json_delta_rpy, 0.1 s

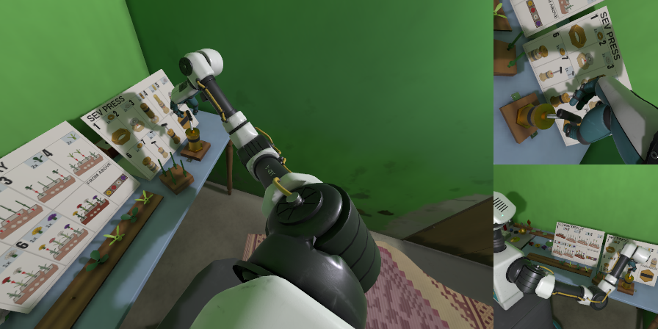R 586 -447 214, 18 -25 -95, 72 69 -5, 32, tips 15 23 125, 24 70 125, 6 71 125, -10 40 66, -21 39 59. Base. Head -56 47. Camera 77 -54 624, 32 -57 -75, -83 -56 7

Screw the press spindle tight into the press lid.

{"arm": {"position": {"x": -0.5, "y": 0.5, "z": -2.2}}}
